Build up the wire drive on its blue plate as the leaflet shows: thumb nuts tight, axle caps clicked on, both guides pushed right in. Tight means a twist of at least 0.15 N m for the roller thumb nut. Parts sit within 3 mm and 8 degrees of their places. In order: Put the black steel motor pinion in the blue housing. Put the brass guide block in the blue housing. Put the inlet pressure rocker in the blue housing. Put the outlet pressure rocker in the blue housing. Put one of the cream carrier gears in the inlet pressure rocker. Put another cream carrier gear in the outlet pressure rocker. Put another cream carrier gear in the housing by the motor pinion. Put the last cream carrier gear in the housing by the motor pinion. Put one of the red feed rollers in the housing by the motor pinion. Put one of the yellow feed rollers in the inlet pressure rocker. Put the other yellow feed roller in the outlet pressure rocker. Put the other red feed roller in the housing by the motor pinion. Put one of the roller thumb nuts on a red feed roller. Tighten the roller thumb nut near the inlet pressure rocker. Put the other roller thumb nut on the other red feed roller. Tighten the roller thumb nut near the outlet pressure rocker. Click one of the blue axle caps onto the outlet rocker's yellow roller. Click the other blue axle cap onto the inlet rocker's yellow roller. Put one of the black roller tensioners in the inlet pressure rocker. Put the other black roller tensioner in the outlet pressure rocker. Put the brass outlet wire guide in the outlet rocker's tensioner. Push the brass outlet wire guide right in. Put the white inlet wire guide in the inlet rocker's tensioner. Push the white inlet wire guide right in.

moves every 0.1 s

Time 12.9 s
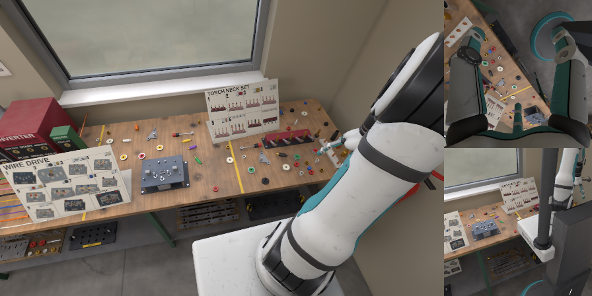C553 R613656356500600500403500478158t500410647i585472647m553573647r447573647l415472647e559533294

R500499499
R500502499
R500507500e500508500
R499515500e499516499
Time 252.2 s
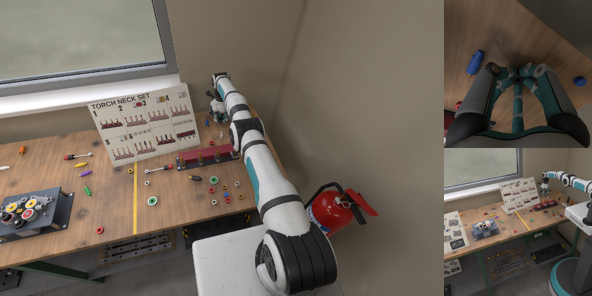C553 R500704459499600505598502481019t500482646i517495646m510514646r489515646l483494646e522621357

R500464495501495500500
R499463492500490500500
R496465485500483499500
R493472478499478499500
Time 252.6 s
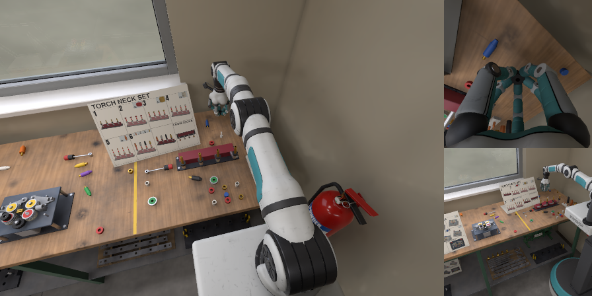C553 R499689456499600505600501497019t500482646i517495646m510514646r489515646l483494646e521599356

R489473470499473499500
R487474463500468498500
R485474459500466498500
R484476457499466498500
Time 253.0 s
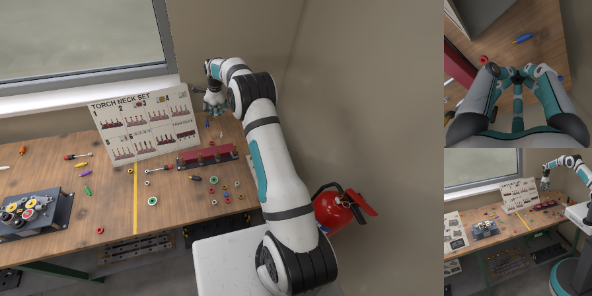C553 R493677441499600505591499543019t500482646i517495646m510514646r489515646l483494646e519575347

R484478458499466499500
R484479458498465499500
R482480457498465498500
R479482457499466499500
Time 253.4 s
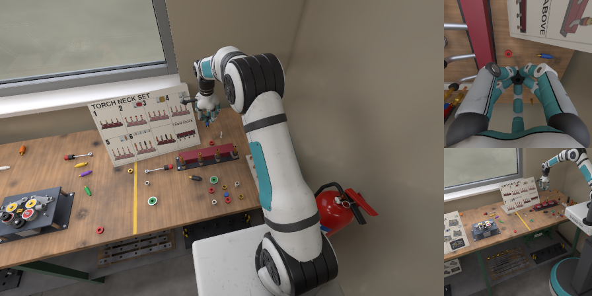C553 R485668422499600503556497583019t500482646i517495646m510514646r489515646l483494646e516559335

R476485459499466499500
R472489461499465499500
R468495464499465499500
R465501467499466499500i489502494r505491495
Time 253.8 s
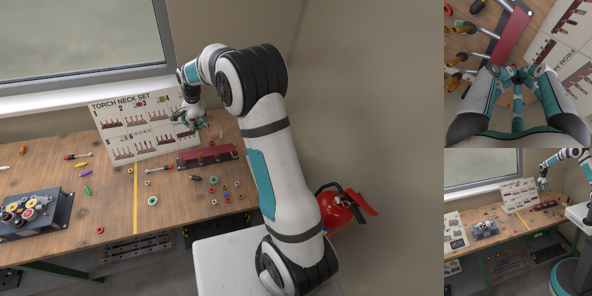C553 R472664405499600503506497600019t500482646i517495646m510514646r489515646l483494646e513550325

R462506471499466499500
R459511475499466499500
R459514478499466500500
R460515480499466500500
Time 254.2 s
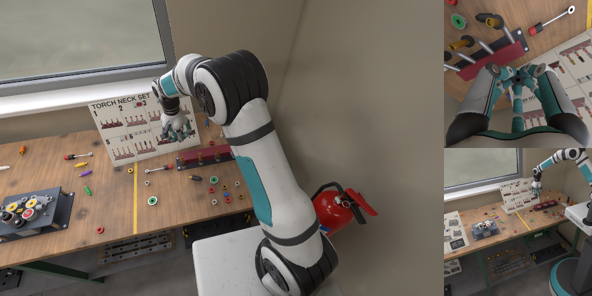C553 R454669394500600501455499589019t500482646i517494646m510514646r489514646l483494646e504553322

R464513482499469500500
R469512484499474500500
R479508489499482501500
R492503495
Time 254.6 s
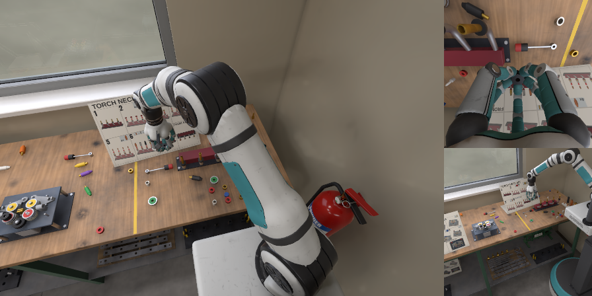C553 R440674388500600500424500565019t500482646i517494646m510514646r489514646l483494646e497557322

hold
hold
hold
hold
hold
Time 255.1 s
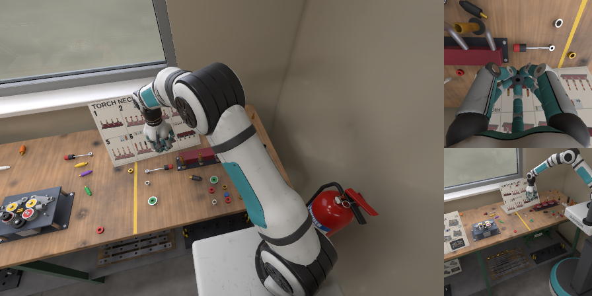C553 R439674388500600500423500564019t500482646i517494646m510514646r489514646l483494646e496557322

B499504500
B498510500
B496517500
B495523500
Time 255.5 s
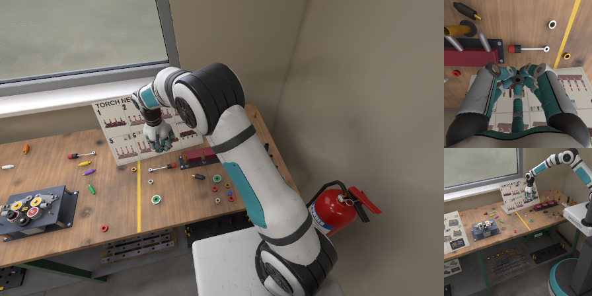C553 R439674387500600500423500564019t500482646i517494646m510514646r489514646l483494646e496558321

B493529500
B492534500
B491539500
B490543500
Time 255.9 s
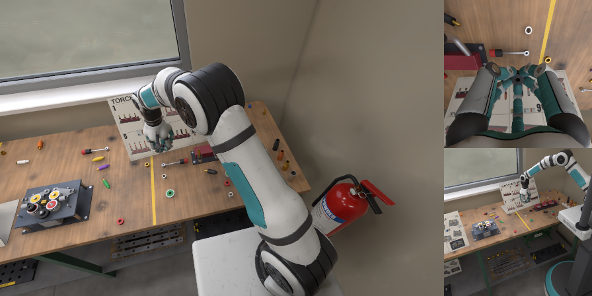C553 R439674387500600500423500564019t500482646i517494646m510514646r489514646l483494646e498558323

B489547500
B488550500
B488552501
B488553501
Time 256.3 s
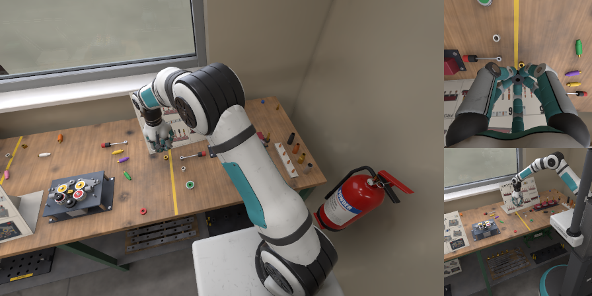C553 R439674388500600500423500564019t500482646i517494646m510514646r489514646l483494646e499558323

B488554500
B487554500
Rt500508496i489502494m494492495l512505493 B487553500
B488551500
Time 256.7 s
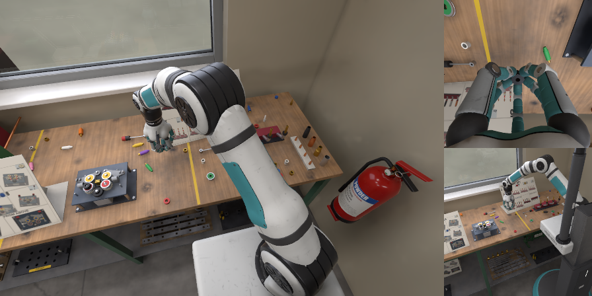C553 R440674388500600500423500564019t500482646i517494646m510514646r489514646l483494646e499557323

B489548500
B490545500
B491541500
B491537501
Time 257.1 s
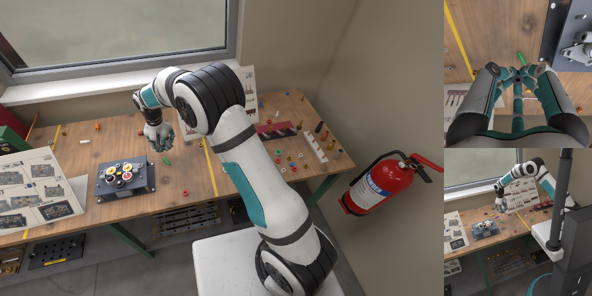C553 R440674388500600500423500564019t500482646i517494646m510514646r489514646l483494646e499557323

B492531501
B494525500
B496519500
B497513500
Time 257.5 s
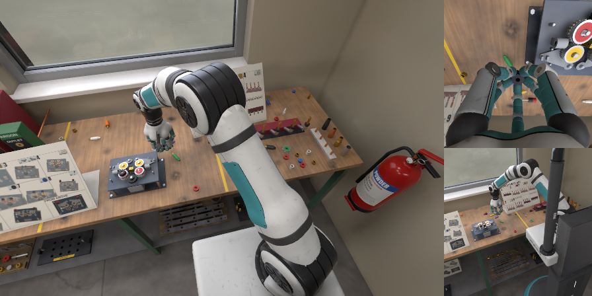C553 R440674388500600500423500564019t500482646i517494646m510514646r489514646l483494646e497557322

B499507500
hold
hold
hold
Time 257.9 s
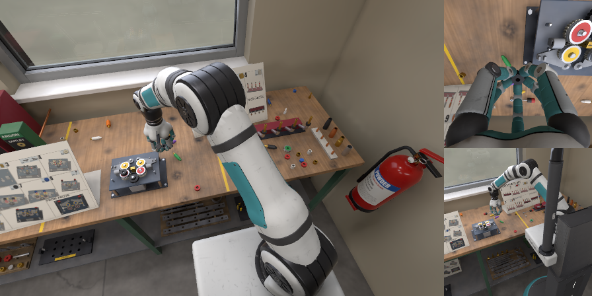C553 R440674388500600500423500564019t500482646i517494646m510514646r489514646l483494646e497557322

hold
R500499498500498500500
R498498496500490500500
R496496493500482500500
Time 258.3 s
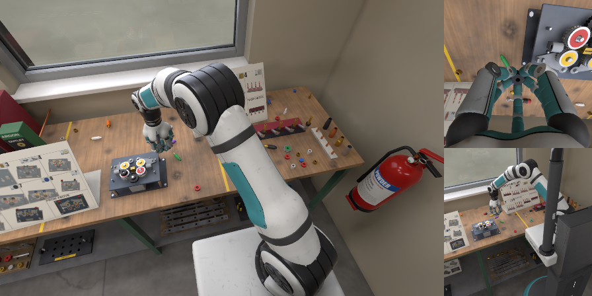C553 R439674387500600500417500556019t500482646i517494646m510514646r489514646l483494646e496557322

R494496490500475500500
R492496489501470500500
R491496489501467500500
R491495488500467500500
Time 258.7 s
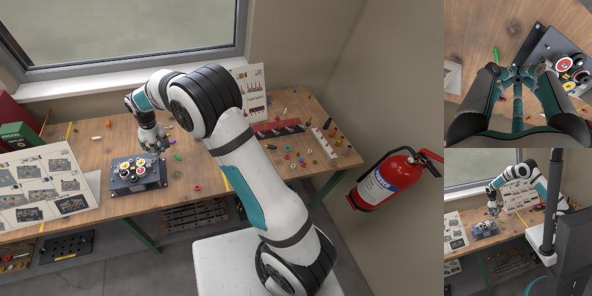C553 R435673382500600500401500512019t500482646i517494646m510514646r489514646l483494646e495556319

R491495488500467500500
R491496488500467500500
R491496488500467500500
R491496488500467500500
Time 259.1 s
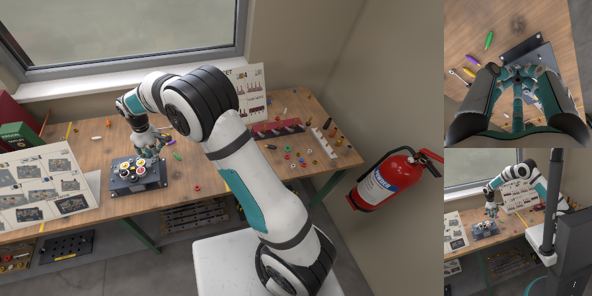C553 R431672378500600500405500468019t500482646i517494646m510514646r489514646l483494646e493556317

R492496488500467499500
R492496488500467499500
R491496488500467500500
R491497488500467500500
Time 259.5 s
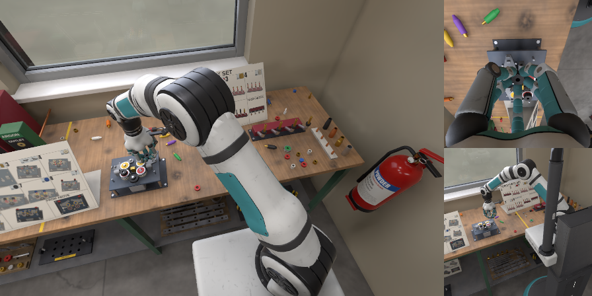C553 R426670373501600501433501426019t500482646i517494646m510514646r489514646l483494646e492555314

R491498487500466500500
R491498488500466500500
R492499488500467499500
R492501488500467499500
